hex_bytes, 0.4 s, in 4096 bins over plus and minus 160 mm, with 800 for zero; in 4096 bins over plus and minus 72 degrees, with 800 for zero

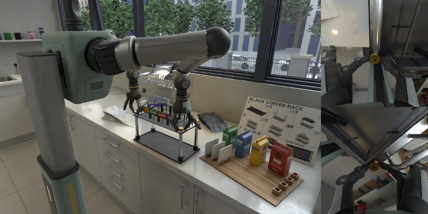R 98 455 935, 0 100 0, 99 0 15, 26, tips 0 -23 145, 23 90 139, 0 21 146, -23 91 139. L -163 455 1178, 1 100 -1, 68 -1 -73, 24, tips 0 22 145, 23 -90 139, 0 -20 146, -23 -90 139. Base. Camera 661, -1 34 94, 100 2 0

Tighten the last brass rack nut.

7FB7FD7FF800800800C7A80080080080088A7908008008008008687B18008008007FF7FD7F7C828008008008007877A48007E87FF80077F79C800800800
